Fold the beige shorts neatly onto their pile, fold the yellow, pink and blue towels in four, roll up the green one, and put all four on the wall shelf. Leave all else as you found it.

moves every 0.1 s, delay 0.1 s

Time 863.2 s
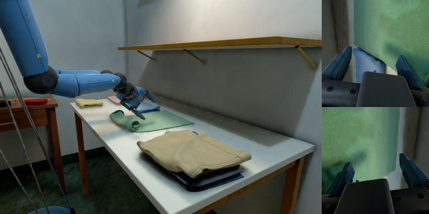C514 R486569509555570546553428545094e405519418 L471569535567569527436572473092e355519499

hold
R497496499500500500497 L497496499
R495492497500501500493 L494493497500500501494
R493490495 L492491496
R491490494501501500493 L490490495500500500489
R489490493 L488490494
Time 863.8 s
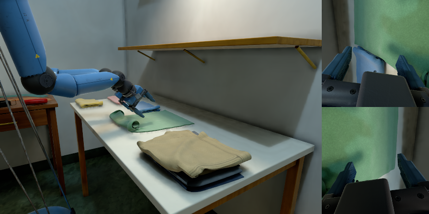C514 R484567508555570546554428545087e404519417 L469567534566570527436572473090e353519499

R487490492500501500495 L486491492500501500495
R485492490 L484492491
R483495489500501499495 L481495490500500500495
R481497488 L479497489
R479499486500501500496 L478499487500500500496
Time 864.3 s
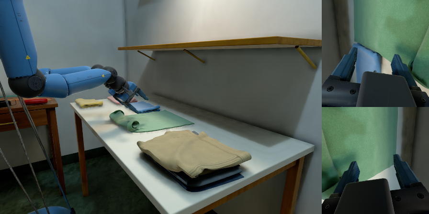C514 R476562503556569545554428543071e398521410 L461562530567570527436572474071e343521496

R477500484 L475500486
R475501482500500500495 L473501485501500500496
R472502480 L471502483
R471503479501500499496 L469502482500500499496
R470504479 L468503481
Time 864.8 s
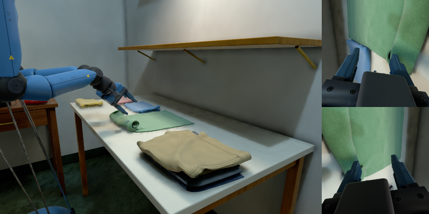C514 R463562494557569545554428543062e391521397 L446562522567569528436572474063e328521493

R469504478500500500497 L468504481500500500496
R470505478 L468505481
R471507478500500500497 L469507482500500500497
R472508479 L470508482
R473508480 L472507483500500499500
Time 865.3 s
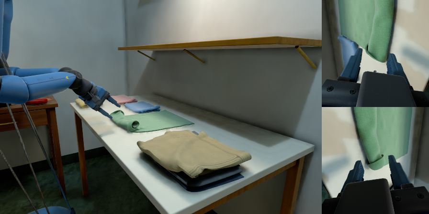C514 R446565482557568545554427542052e386517380 L428565512567569528436572474052e310517494

R476508482 L475507485
R479507485 L478507487
R488504491 L487504492
R497502497500500500497 L496502497500500500497
R500501500 L500501500
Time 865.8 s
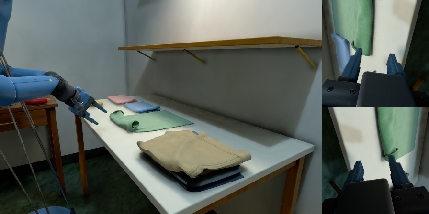C514 R434568473557568545554427542052e389514369 L416568504568568528437573474052e299513501

hold
hold
hold
hold
hold
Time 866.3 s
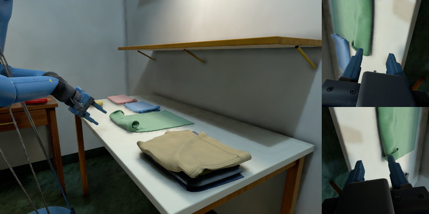C514 R434569473557568545554427542049e389514369 L416568504568568528437573474049e299513501

B502500500
B509501500
B519502500
B528502500
B534502500
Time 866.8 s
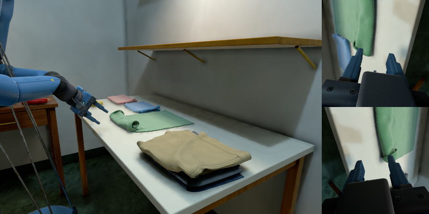C514 R437568475558568545553427542049e392514371 L418568506568568528437573474049e302513504

B536502500
B534502500
B528502500
B519502500
B509501500
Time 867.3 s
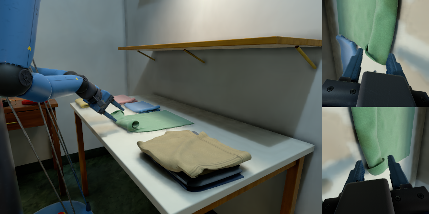C514 R453569486557569545554427542049e407514382 L434569518567569528437573474049e317513514

hold
hold
hold
hold
hold
